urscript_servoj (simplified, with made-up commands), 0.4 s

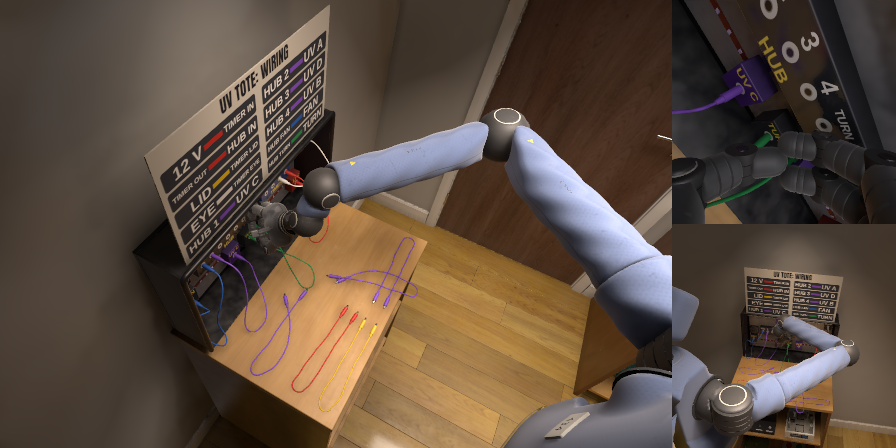R joints 87 30 -97 100 -57 -41 164, 941 -32 162, 67 10 -73, 72 -29 63, 0, tips 0 -9 159, 15 4 159, -15 7 160. Torso joints 780. Base. Camera 311 341 1132, 41 -45 -79, -68 -73 7
servoj([1.5172, 0.5167, -1.6875, 1.7457, -1.0025, -0.7157, 2.8704])
rq_move(255)
set_thumb([0.000, -0.009, 0.159])
set_index([0.015, 0.004, 0.159])
set_middle([-0.015, 0.007, 0.160])
set_torso([0.780])
set_base([0.000, 0.000, 0.0000])

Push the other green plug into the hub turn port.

servoj([1.5112, 0.5120, -1.6804, 1.7298, -0.9966, -0.7135, 2.8564])
set_thumb([0.000, -0.007, 0.157])
set_index([0.015, 0.003, 0.159])
set_middle([-0.015, 0.005, 0.158])
set_torso([0.781])
set_base([0.000, 0.000, -0.0002])
